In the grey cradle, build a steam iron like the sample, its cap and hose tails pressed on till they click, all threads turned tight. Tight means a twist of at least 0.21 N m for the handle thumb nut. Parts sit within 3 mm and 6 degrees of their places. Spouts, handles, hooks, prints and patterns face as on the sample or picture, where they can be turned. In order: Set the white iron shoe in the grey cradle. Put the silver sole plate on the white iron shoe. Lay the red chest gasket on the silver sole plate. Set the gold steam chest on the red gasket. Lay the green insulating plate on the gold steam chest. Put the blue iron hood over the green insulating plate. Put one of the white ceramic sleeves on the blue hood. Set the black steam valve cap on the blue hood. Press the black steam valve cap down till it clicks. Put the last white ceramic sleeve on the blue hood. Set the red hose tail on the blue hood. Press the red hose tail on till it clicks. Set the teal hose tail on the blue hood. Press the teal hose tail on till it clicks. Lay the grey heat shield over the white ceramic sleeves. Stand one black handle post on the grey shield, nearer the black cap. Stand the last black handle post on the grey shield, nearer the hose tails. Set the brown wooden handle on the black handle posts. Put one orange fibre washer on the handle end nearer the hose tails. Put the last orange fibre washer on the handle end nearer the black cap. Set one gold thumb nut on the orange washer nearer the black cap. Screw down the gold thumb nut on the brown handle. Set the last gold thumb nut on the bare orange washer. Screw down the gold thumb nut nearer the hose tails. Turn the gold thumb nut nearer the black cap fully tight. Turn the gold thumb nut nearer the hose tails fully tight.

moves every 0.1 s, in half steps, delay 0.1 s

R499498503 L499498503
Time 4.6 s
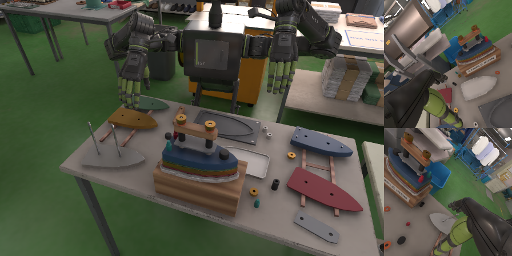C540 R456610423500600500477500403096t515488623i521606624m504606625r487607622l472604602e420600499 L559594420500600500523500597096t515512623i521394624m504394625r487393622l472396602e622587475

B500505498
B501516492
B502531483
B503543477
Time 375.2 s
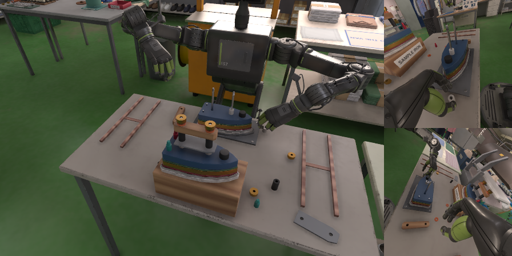C540 R472611459503600502572499431015t515531625i524562625m506562625r490540566l478540559e431589540 L573657443488592538596501529029t515476625i524431626m506431626r490460566l479461560e665619473

L501522502
L501512502
L501506502
hold
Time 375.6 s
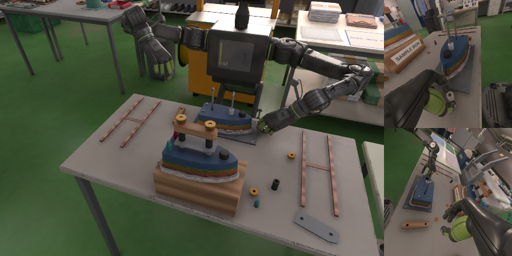C540 R472611459503600502572499431015t515531625i524562625m506562625r490540566l478540559e431589540 L573662443487592537596501529029t515476625i524431626m506431626r490460566l479461560e665620473

L499498503
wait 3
Lt500494500i500506500m500506500
hold
Lt500494500i500507500m500507500
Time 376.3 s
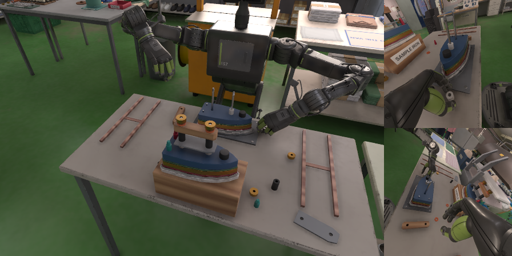C540 R472611459503600502572499431015t515531625i524562625m506562625r490540566l478540559e431589540 L573662443487592537596501529024t515473625i524434626m506434626r490460566l479461560e665620473

Lt500495499i500507499m500507499
Lt500495500i500506500m500507500
Lt499500500i500506500m500501499
Lt500497499i499501499m500503498
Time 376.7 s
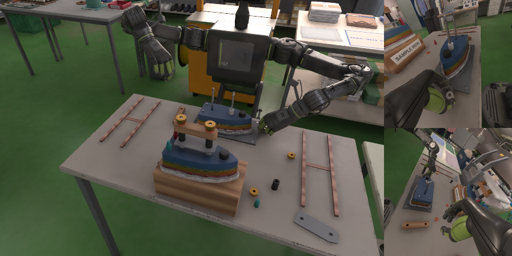C540 R472611459503600502572499431015t515531625i524562625m506562625r490540566l478540559e431589540 L573662443487592537596501529014t515470625i524441626m507440627r490460566l479461560e665620473

Lt501489496i499503498m500505497r500500498l500500498
Lt502483495i499504498m499508497r500500497l501500497
Lt501487496m499507497
Lr500500497l501499497
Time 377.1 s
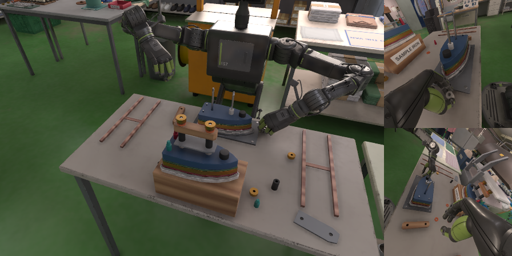C540 R472611459503600502572499431015t515531625i524562625m506562625r490540566l478540559e431589540 L573662443487592537596501529011t516467624i524442625m506440626r490460564l479461558e665620473

Lr500500497
Lt500490497l500500498
Lr500500497l500500498
hold
L501492502m500506498r500499497l500499498
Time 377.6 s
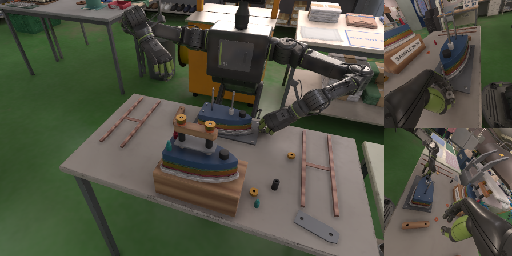C540 R472611459503600502572499431015t515531625i524562625m506562625r490540566l478540559e431589540 L573662443487592537596501529011t516467624i524442625m506441625r490460560l479461555e665620473

L501478502
L498458501
L498438501i498506498r500499499l500499498e497480495
L499422503e497476495
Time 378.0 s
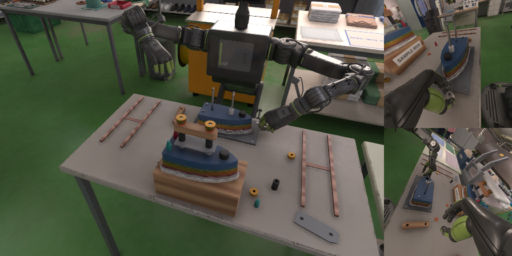C540 R472611459503600502572499431015t515531625i524562625m506562625r490540566l478540559e431589540 L573658443487592537596501529011t516467624i524442625m506440626r490459558l479460553e665619473

L499408503e491474489
L497400502t500489497r499499499e485476486
L492396502e479472480
L487398505499502498500e474470476
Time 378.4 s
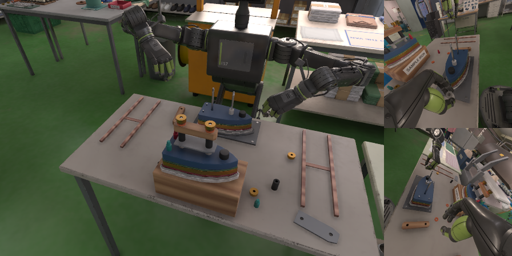C540 R472611459503600502572499431015t515531625i524562625m506562625r490540566l478540559e431589540 L573639443487592537596502529011t516468624i523442625m506440626r490458557l478459551e664614471

L479400508e467468471
L462410511499502498500e456466465
L444422514497504499500e448462463
L425446518497506499500e440466461
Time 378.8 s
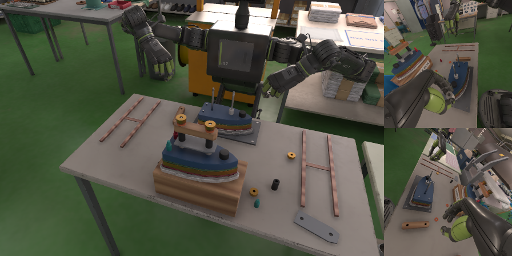C540 R472611459503600502572499431015t515531625i524562625m506562625r490540566l478540559e431588540 L568618444489592537596501528011t515468624i523442625m506440626r490458556l478459551e656607465

L411474522498506501500e436476461
L403494524497506502500e432484463
L401500525496506500500t500488497m500507497r500499500e430484467
L402500527496506500500t500487496e425482470
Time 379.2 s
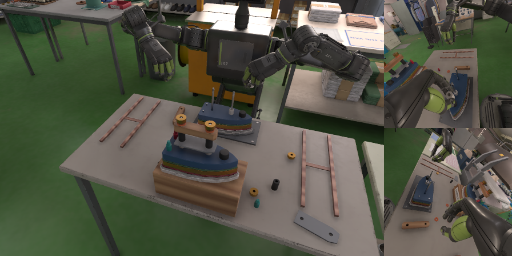C540 R472611459503600502572499431015t515531625i524562625m506562625r490540566l478540559e431588540 L549611448490593535597501523011t515468624i523442625m506440626r490458556l478459551e642601456

L403500524496506500500e423480475
R501498502 L409502523496504500500i499507498
L422500520497504502500t500486495i499507497m500508496
L440500516t500484495i499508497m500509496
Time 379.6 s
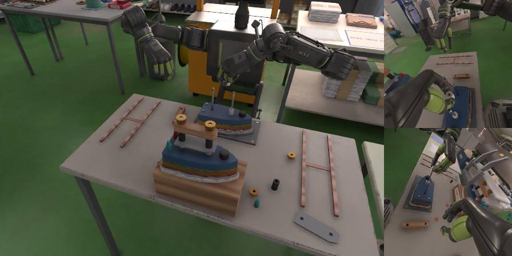C540 R472611460503600502572499431015t515531625i524562625m506562625r490540566l478540559e431589540 L528612453493594533598501519011t515467624i523442625m506440626r490457556l478459551e625597451

L462500511498502501500
L481498507t501484495
L493498504
L498498501
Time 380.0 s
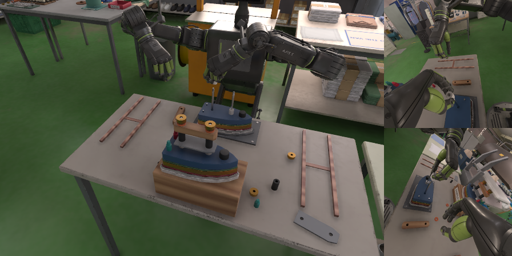C540 R471611459503600502572499431015t515531625i524562625m506562625r490540566l478540559e431589540 L518612456493594532598502517011t514468624i524443625m507441625r490457556l478459551e617595449

hold
hold
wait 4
Lt502484495
L504498502
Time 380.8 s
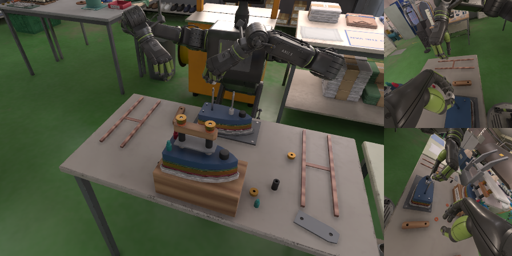C540 R472611460503600502572499431015t515531625i524562625m506562625r490540566l478540559e431589540 L518612456493594532598502517011t514468624i524443625m507441625r490457556l478459551e616595449

hold
hold
L503498501
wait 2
L502506503496500500500
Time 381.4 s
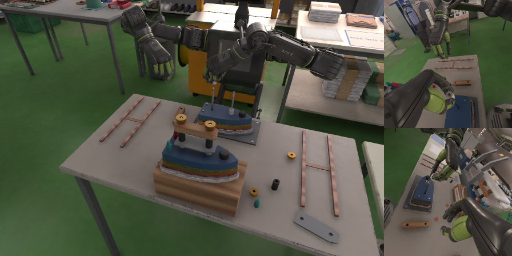C540 R472611460503600502572499431015t515531625i524562625m506562625r490540566l478540559e431589540 L518612456493594532598502517011t515468624i524443625m507441625r490457556l478459551e616596449

L502512503492500502500
L502518503492502502500
L502518503492502502500
L502516503494500501500t503484494
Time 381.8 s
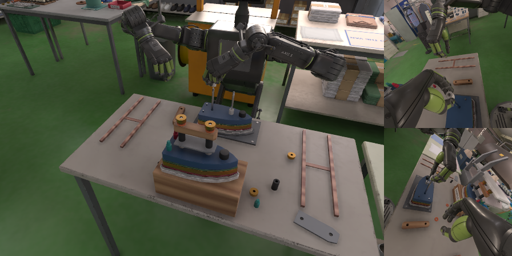C540 R472611460503600502572499431015t515531625i524562625m506562625r490540566l478540559e431589540 L518615456492596527599504516011t515468624i524443625m507441625r490457556l478459551e617596449

L503514501
L503512501
L503510501
L501506502t501490497i498505498m499506497r500500499l500499500
